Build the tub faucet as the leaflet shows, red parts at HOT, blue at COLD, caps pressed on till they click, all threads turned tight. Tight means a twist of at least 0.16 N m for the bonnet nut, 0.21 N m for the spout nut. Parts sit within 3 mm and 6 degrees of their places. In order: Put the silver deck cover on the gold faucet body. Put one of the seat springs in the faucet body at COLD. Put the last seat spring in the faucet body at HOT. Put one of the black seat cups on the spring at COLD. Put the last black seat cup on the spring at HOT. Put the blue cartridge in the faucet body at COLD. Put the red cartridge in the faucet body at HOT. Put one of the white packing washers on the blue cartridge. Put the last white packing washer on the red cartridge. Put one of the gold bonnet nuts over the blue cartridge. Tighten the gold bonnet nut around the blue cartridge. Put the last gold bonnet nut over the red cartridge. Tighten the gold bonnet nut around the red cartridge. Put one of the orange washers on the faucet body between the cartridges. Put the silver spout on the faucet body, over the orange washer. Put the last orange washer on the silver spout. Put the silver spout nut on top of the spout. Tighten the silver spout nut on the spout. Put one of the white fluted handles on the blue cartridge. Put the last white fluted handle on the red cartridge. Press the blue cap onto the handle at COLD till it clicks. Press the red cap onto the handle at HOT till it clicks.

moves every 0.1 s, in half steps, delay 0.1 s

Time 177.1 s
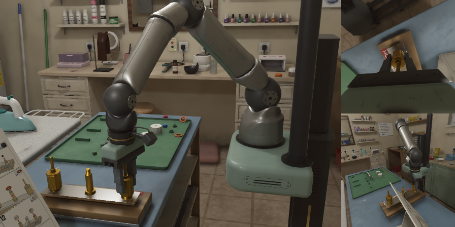C519 R470616452500600500439500421036e512510517

R500500500500606500500
R500502500500606500500
R500502500502606500500
R500502500502606500500
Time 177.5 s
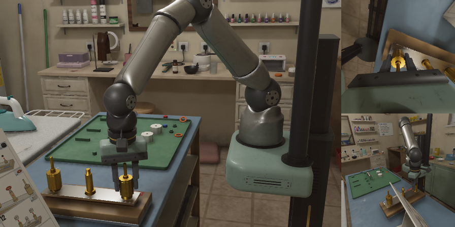C519 R470616452500600500401500489036e517508511

R500500500500606500500
R500500500500606500500
R500500500500606500500
R500502500500604500500
